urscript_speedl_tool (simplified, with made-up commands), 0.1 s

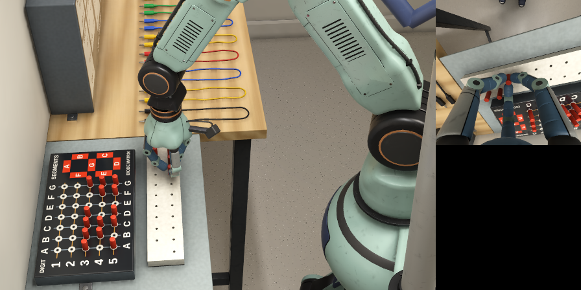R -91 991 901, 1 100 0, -65 0 -76, 10, tips 0 -12 147, 11 6 147, -12 7 146. Base. Camera 1036, 0 72 70, 100 -1 0

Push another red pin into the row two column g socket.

speedl(in_tool([-0.001, 0.001, -0.022, 0.00, 0.00, 0.00]), a=5)
rq_move(255)
set_thumb([0.000, 0.000, 0.000])
set_index([0.000, 0.000, 0.000])
set_middle([-0.016, 0.002, 0.001])
set_base([0.000, 0.000, 0.00])
